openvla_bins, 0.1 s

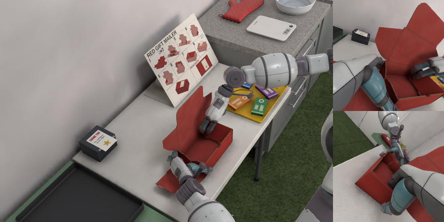R 190 74 1756, -20 64 75, -57 55 -62, 41, tips 21 17 154, 30 78 155, 6 80 155. L 111 207 1646, 52 -11 85, 82 35 -46, 119, tips 20 19 148, 29 -138 147, 7 -135 152. Base. Camera 1338, -8 -72 -69

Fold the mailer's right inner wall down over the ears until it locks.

129 129 130 138 121 134 86 128 128 128 128 128 128 128 127 128 128 128 128 128 128 128 255 128 128 128 128 128 128 128 128 128 128 128 128
